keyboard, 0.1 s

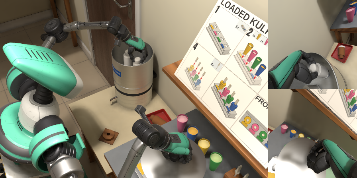R 114 863 518, 0 100 0, 95 0 32, 25, tips 15 26 124, 21 66 125, 4 66 125, -12 61 122, -28 63 109. L 0 977 1125, 0 100 -1, -100 0 1, 23, tips 16 -27 124, 24 -64 126, 7 -65 125, -10 -43 55, -22 -41 51. Base. Camera 1887, -1 73 69, 100 2 0

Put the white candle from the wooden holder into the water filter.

R> x15 L> f2 x15
